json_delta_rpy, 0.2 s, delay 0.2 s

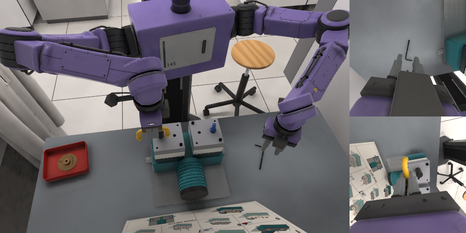R 415 -200 245, 0 -1 -100, -99 16 -1, 10. L 508 160 113, 0 0 -100, -62 -78 0, 31. Base. Camera 770 -243 807, -56 17 -81, 30 95 -1

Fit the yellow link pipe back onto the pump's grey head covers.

{"right": {"position": {"x": -4.3, "y": 31.0, "z": -22.0}, "grip": 0.00}}
